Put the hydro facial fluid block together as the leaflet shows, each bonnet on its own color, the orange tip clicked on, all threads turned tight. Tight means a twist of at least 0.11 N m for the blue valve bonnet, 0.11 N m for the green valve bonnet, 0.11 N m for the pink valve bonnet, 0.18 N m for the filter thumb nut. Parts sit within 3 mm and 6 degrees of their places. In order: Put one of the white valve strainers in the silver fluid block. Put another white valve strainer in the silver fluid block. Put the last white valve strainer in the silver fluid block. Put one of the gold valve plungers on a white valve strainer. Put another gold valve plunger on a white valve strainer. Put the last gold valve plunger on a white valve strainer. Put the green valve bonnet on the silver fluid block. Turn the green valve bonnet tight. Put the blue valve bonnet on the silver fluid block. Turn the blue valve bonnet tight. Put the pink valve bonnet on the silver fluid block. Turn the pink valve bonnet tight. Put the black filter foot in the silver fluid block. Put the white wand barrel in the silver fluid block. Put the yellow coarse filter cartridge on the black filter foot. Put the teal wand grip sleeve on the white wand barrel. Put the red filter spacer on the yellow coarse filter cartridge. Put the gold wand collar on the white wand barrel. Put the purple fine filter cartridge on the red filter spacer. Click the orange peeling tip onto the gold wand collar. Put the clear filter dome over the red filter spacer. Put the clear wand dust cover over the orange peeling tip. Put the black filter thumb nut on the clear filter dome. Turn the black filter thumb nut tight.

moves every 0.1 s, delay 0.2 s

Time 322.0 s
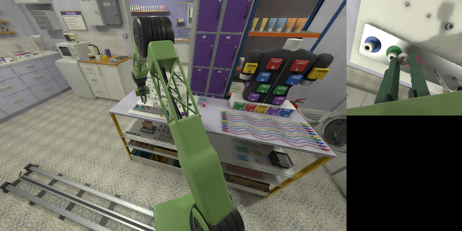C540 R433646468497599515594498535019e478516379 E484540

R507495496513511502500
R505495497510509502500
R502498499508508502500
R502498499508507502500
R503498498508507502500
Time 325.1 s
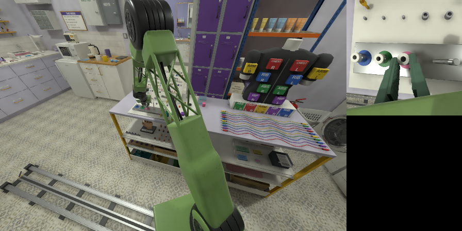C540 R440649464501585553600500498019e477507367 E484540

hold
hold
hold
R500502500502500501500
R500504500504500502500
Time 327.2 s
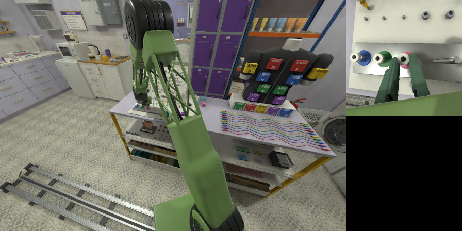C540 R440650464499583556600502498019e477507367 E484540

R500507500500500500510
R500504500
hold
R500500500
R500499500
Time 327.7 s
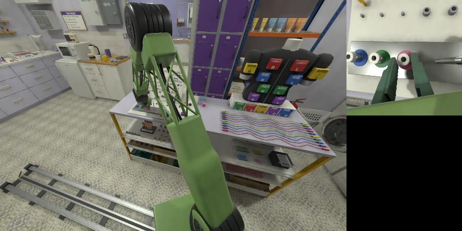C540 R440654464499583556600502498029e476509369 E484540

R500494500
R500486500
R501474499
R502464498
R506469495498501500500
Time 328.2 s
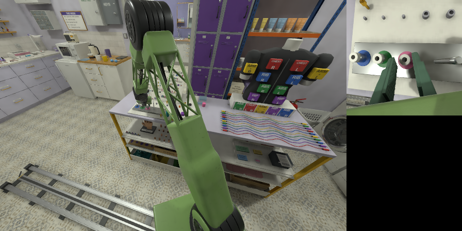C540 R440650463499583556600502498029e477507367 E484540

R510481493495502500500
R511486492493502500500
R512485490492502500500
R517491486491502500500
R522497483489503500500
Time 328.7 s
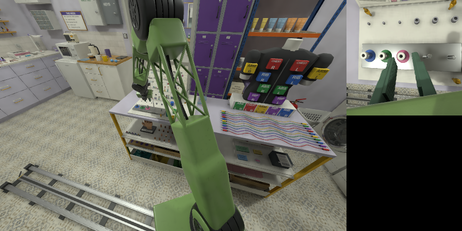C540 R444636460501587549600502496029e484499359 E484540

R523498481487504500500
R526499477485504501500
R533501471482505501500
R536504468480506502500
R531512471480506502500
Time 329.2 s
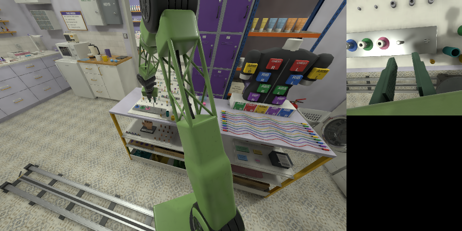C540 R457634449502596527599501489029e492494356 E484540

R525522478483504502500
R516530487490502501500
R508531494
R502524498
R501515500
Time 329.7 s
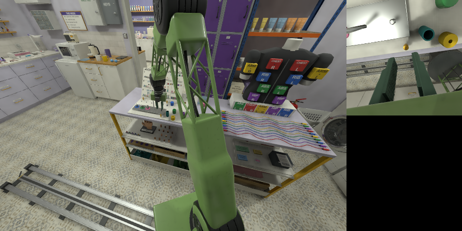C540 R470645437499600500598500481029e500496362 E484540

R501507500
hold
R500500500
hold
R500501500
R500506500
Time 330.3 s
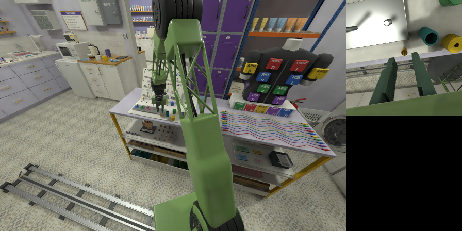C540 R471650437500600500598500481029e498499366 E484540

R500511500
R500517500
R500519499
R500517500
R500512500
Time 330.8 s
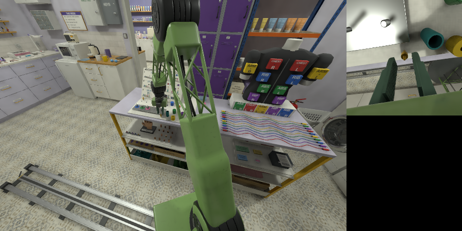C540 R471656437500600500598500481029e497501369 E484540

hold
R500501500
R500500500500500500482
hold
hold
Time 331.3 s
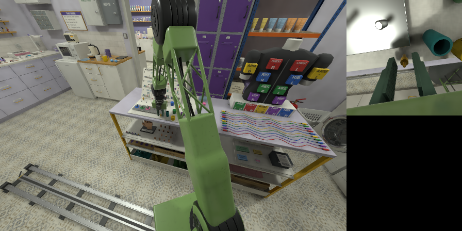C540 R471660437500600500598500481029e496504372 E484540

hold
hold
R500495500
R500488500
R500476500
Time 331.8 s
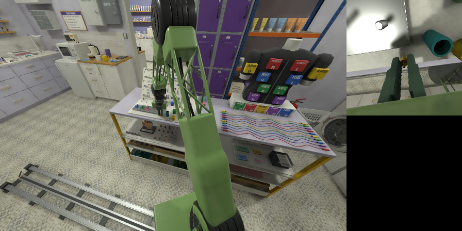C540 R471660436500600500598500481013e496504372 E484540

R500465500
R497460502
R492461506500501500500
R482471515500502500500
R472482523500502500500
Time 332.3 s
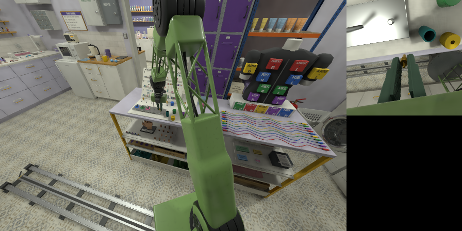C540 R470644438500600500598500481013e499497364 E484540

R464494529500503500500
R461498531500503500500
R461501532500503500500
R461504532501504500500
R468510526501503500500
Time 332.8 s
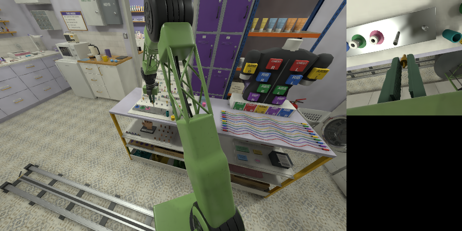C540 R452636452500600500597500476013e492501367 E484540

R478519517
R488521510
R496517504
R500510501
R500504500
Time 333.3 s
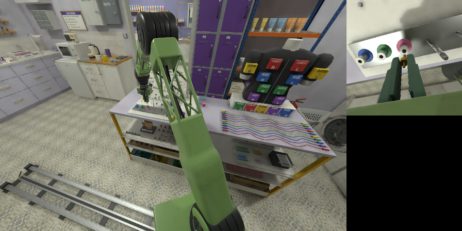C540 R439644462501600500596499473013e482513377 E484540

hold
hold
R500503499
R500506499
R499505499
R500503499
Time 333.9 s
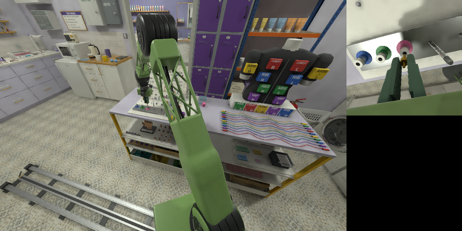C540 R439647462500600500596500473013e481514379 E484540

R500502500
R501501501
R500501501
hold
hold
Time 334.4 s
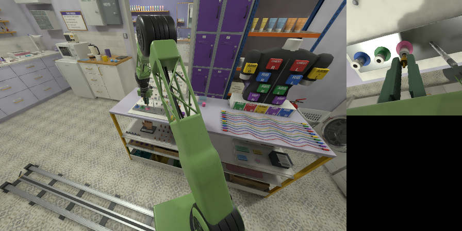C540 R439649462500600500596500473013e481515379 E484540

R499501500
R500502500
hold
R501501500
hold
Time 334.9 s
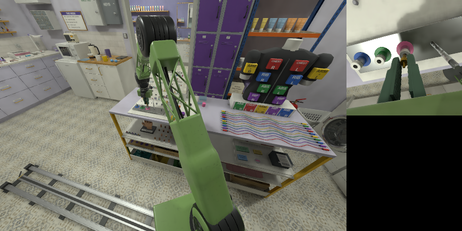C540 R439649462500600500596500473013e481515379 E484540

hold
hold
R500504500
R500508500
R500508500
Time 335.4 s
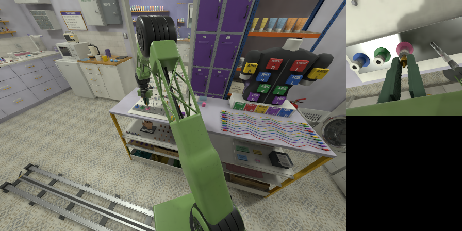C540 R439650462500600500596500473013e481515380 E484540

R500506500500501500509
R500504500
hold
hold
R500498499
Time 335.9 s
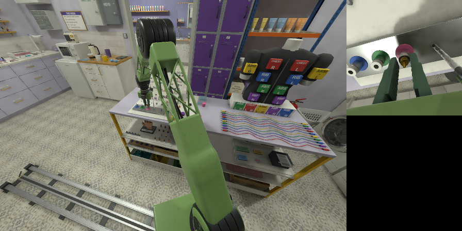C540 R439653462500600500596500472022e480517381 E484540

R500494500
R500487500
R502478501
R505472503500500500508
R514478509
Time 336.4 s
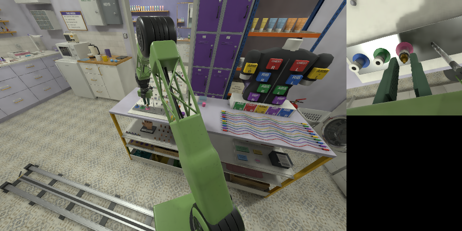C540 R440649462500600500596500472022e481516380 E484540

R525490515
R535499521
R542502525
R545503527
R545504528
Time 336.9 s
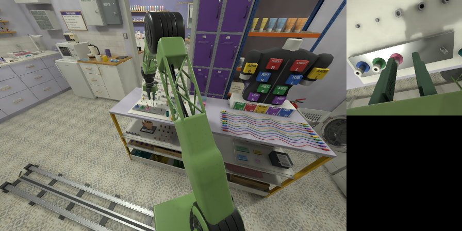C540 R452641470500600500596500472030e488513380 E484540

R544503527
R542504526
R534509520
R524514515
R513515508
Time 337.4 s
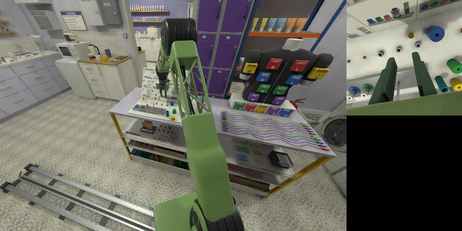C540 R476644484500600500596500472030e501517389 E484540

R505514503
R501509500
hold
hold
hold
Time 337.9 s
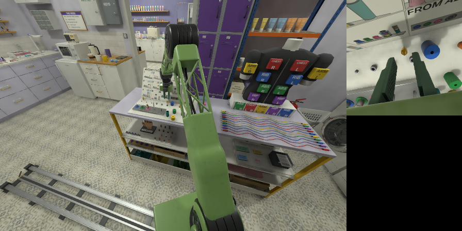C540 R482651487500600500596500472030e505521394 E484540

R500505501
R500510501
R500517501
R500519500
R500518500
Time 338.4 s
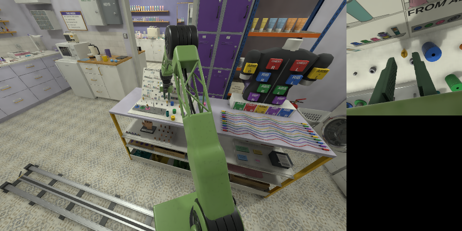C540 R482653487500600500596500472030e504522395 E484540

R500513500
R500506500
R500502500
R500500500500499500481
hold
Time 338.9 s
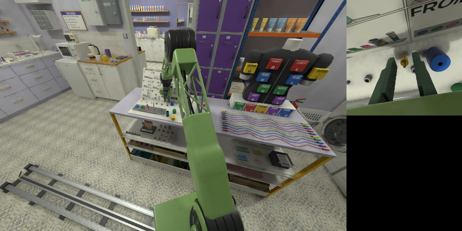C540 R482660487500600500596500472030e504526398 E484540

hold
hold
R500499500
R500493499
R498486499
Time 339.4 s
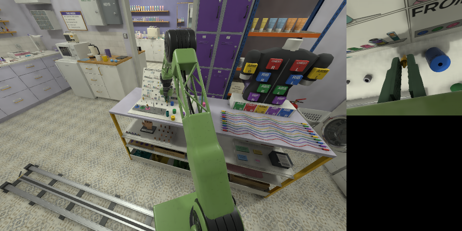C540 R482660487500600500596500473013e504526399 E484540

R490481497
R480480495
R466483491
R455487488
R449490487
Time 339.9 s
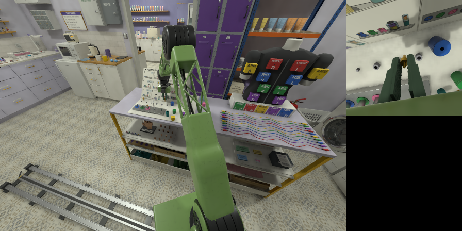C540 R475652486500600500596500473013e502522395 E484540

R448490486
R448491486
R448491486
R448490486
R448490486
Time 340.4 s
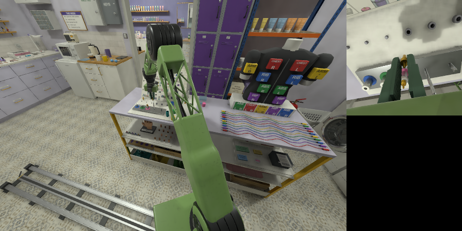C540 R447646478501600500596500473013e487521388 E484540

R449491487
R452492487
R461498490
R473506493
R486512497
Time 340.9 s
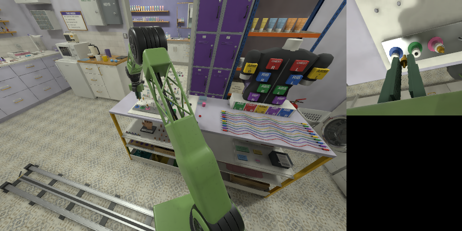C540 R419641471501600500596499473013e472523383 E484540

R494513498
R498509499
R500503500
hold
hold
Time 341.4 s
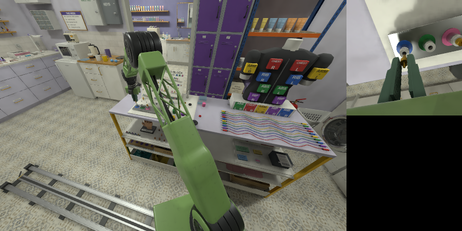C540 R413646469501600500596499473013e466526383 E484540

R499503500
R499505501
R500505500
R500503500
R500502500
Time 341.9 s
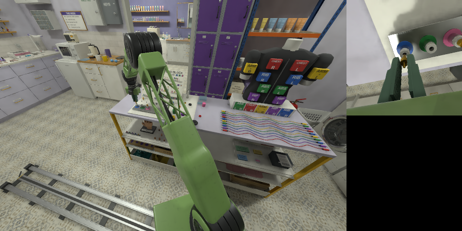C540 R413648470500600500596500473013e466527384 E484540

hold
R501501500
R500501501
hold
R499501500
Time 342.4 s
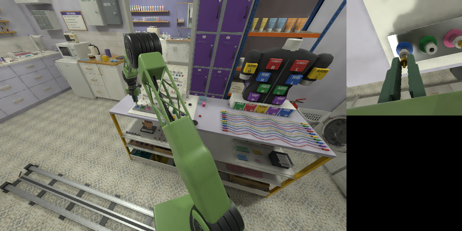C540 R414649470500600500596500473013e466527384 E484540

hold
R500502499
hold
hold
hold
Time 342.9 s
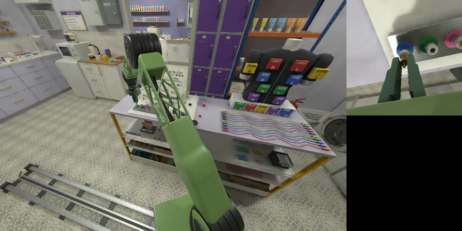C540 R413649469500600500596500473013e466527384 E484540

R500504500
R500508500
R500509501
R500507500500500500509
hold
R500501500
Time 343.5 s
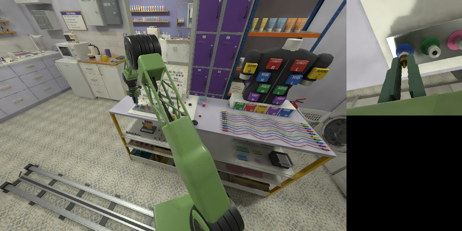C540 R413652470500600500596500473013e465529385 E484540

hold
R500499500
R500494500
R500487500
R501478502
R502473505500501500508
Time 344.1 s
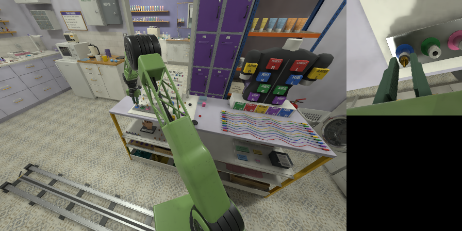C540 R413652470500600500596500473022e465529385 E484540

R503479515
R505490525
R508499537
R510503545
R511505549
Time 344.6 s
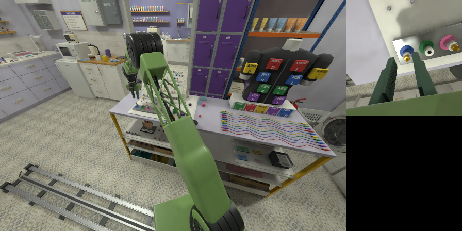C540 R415642476500600500596500472030e468528386 E484540

R510506546
R508510537
R505516526
R503516514
R501514505
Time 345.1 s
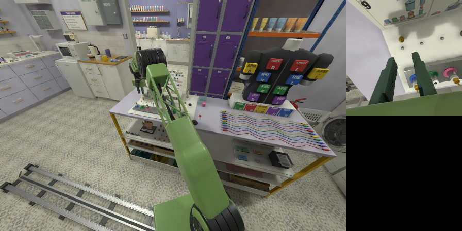C540 R420644500500600500596500472030e470545402 E484540

R500507501
R500503500
hold
hold
R500505500
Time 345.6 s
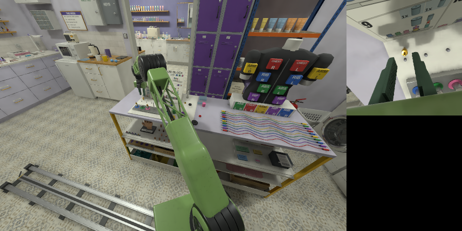C540 R421650504500600500596500472030e469550405 E484540

R500511499
R500517499
R500520500
R500518500
R500512500
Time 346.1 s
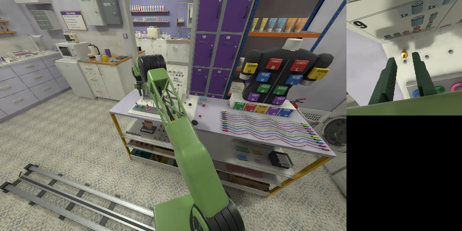C540 R421655503500600500596500472030e469551406 E484540

R500505500
hold
R500500500500500500481
hold
hold
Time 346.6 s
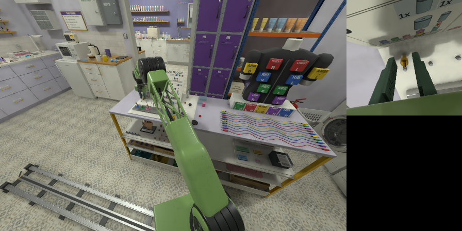C540 R421661504500600500596500472030e468554407 E484540

hold
hold
R500495500
R500488498
R501480492
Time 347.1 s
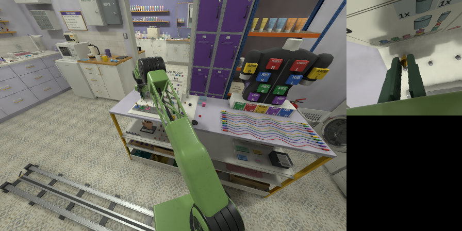C540 R421660504500600500596500472013e468554407 E484540

R502476484
R504477472
R506482461
R508483455
R508484454
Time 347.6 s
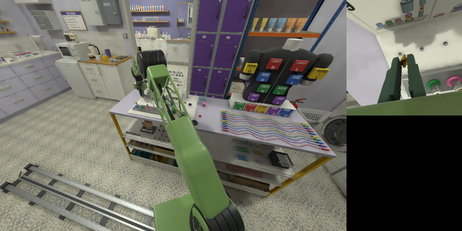C540 R422651496500600500596500472013e470543400 E484540

R506485455
R505487458
R505495468
R504505479
R502512489
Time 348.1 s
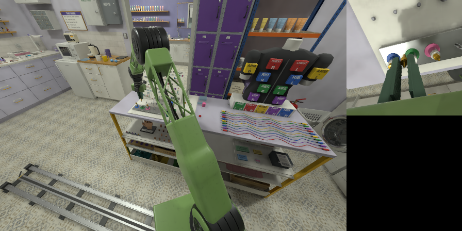C540 R426642472500600501596500472013e474521383 E484540

R500511496
R500507499
R500503500
hold
hold
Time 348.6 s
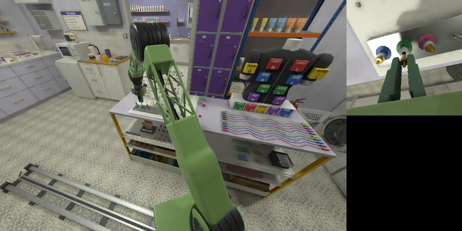C540 R427646465500600500596500472013e474519380 E484540

R500503500
R499506500
R499506500
R500503500
R501501500
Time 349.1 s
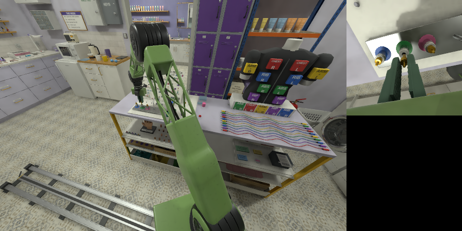C540 R426648466500600500596500472013e474520381 E484540

hold
R500501501
hold
R499501500
R499501499
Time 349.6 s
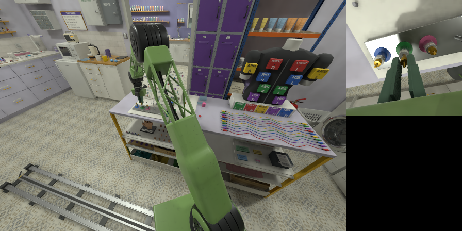C540 R427649466500600500596500472013e473521382 E484540

R500502500
R500502500
R500501500
hold
hold
